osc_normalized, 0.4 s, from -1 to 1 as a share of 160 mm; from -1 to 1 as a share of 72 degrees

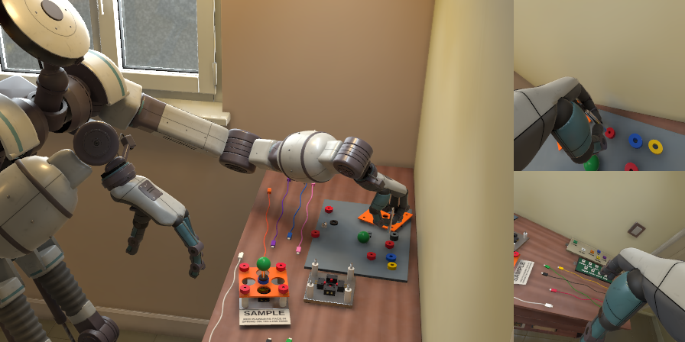R 618 -331 319, 0 0 -100, 100 0 0, 119, tips 21 -14 152, 30 130 154, 6 130 155. L 909 353 84, 7 -3 -100, -53 -85 -1, 0, tips 24 -45 133, 27 -69 136, 9 -55 79. Base. Camera 1216 -1279 1059, -35 82 -45, 92 40 1

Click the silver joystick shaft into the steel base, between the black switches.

[0.000, 0.000, 0.000, 0.000, 0.000, 0.000, -1.00, 0.000, 0.000, 0.000, 0.000, 0.000, 0.000, 0.000, 0.000, 0.000, -0.185, -0.568, 0.051, 0.005, -0.019, -0.327, 0.99, 0.000, 0.000, 0.000, 0.000, 0.000, 0.000, 0.000, 0.000, 0.000, 0.000, 0.000, 0.000]
